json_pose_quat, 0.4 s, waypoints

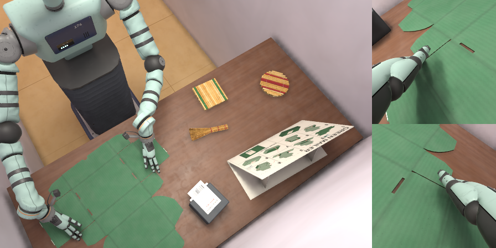R 645 -376 787, -16 28 -95, 98 -2 -18, 26, tips 47 87 62, 22 121 81, 4 130 84. L 590 2 786, -16 -28 -95, -98 -3 18, 24, tips 47 -88 62, 22 -118 85, 4 -131 83. Base. Camera 959 -75 2051, -29 23 -93, 56 83 3
{"right": {"position": [0.645, -0.376, 0.787], "rotation": [0.160, -0.715, -0.680, -0.038], "gripper": 0.026, "thumb": [0.047, 0.087, 0.062], "index": [0.022, 0.121, 0.081], "middle": [0.004, 0.130, 0.084]}, "left": {"position": [0.590, 0.002, 0.786], "rotation": [0.158, 0.717, -0.678, 0.038], "gripper": 0.024, "thumb": [0.047, -0.088, 0.062], "index": [0.022, -0.118, 0.085], "middle": [0.004, -0.131, 0.083]}, "base": [0.000, 0.000, 0.000]}

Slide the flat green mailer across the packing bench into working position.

{"right": {"position": [0.618, -0.376, 0.787], "rotation": [0.165, -0.715, -0.679, -0.033], "gripper": 0.024, "thumb": [0.046, 0.088, 0.062], "index": [0.023, 0.121, 0.080], "middle": [0.003, 0.128, 0.087]}, "left": {"position": [0.566, 0.004, 0.786], "rotation": [0.163, 0.716, -0.678, 0.033], "gripper": 0.022, "index": [0.023, -0.121, 0.081], "middle": [0.002, -0.127, 0.088]}, "base": [-0.001, -0.001, 0.000]}
